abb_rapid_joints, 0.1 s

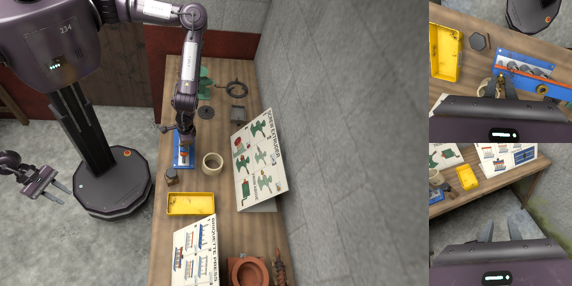R joints 17 92 -83 130 20 -21 -119, 355 -266 216, 66 26 -71, 38 -93 0, 31. L joints 94 38 -128 94 -54 1 -158, 472 218 183, 0 0 -100, -84 55 0, 17. Torso joints 929. Base. Camera 906 -224 1162, -30 47 -83, 73 67 12
T_ROB_R: MoveAbsJ [16.6,92.0,-83.0,130.4,20.1,-21.0,-118.6], vmax, fine, tool0;
T_ROB_R: g_MoveTo 30.6;
T_ROB_L: MoveAbsJ [93.7,37.9,-127.7,93.8,-54.1,0.6,-158.1], vmax, fine, tool0;
T_ROB_L: g_MoveTo 16.8;
Set_torso [928.9];
Set_base [0.0,0.0,0.0];

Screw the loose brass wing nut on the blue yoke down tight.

T_ROB_L: MoveAbsJ [93.8,38.1,-127.7,94.0,-54.1,0.3,-158.1], vmax, fine, tool0;
T_ROB_L: g_MoveTo 51.8;
